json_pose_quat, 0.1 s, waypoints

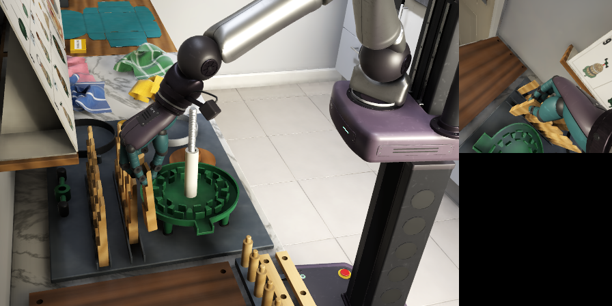R 621 302 201, -5 -8 -100, 94 33 -7, 3, tips 15 37 124, 23 56 127, 4 55 125, -9 40 60, -20 39 55. Base. Camera 630 1134 791, -16 -83 -54, -99 14 7
{"arm": {"position": [0.621, 0.302, 0.201], "rotation": [0.003, 0.577, 0.815, -0.044], "gripper": 0.003, "thumb": [0.015, 0.037, 0.124], "index": [0.023, 0.056, 0.127], "middle": [0.004, 0.055, 0.125], "ring": [-0.009, 0.040, 0.060], "little": [-0.020, 0.039, 0.055]}, "base": [0.000, 0.000, 0.000]}

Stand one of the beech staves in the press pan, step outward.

{"arm": {"position": [0.590, 0.256, 0.221], "rotation": [0.017, 0.424, 0.897, -0.121], "gripper": 0.000, "thumb": [0.019, 0.067, 0.111], "index": [0.020, 0.041, 0.120], "middle": [0.005, 0.043, 0.120], "ring": [-0.010, 0.040, 0.060], "little": [-0.020, 0.039, 0.054]}}
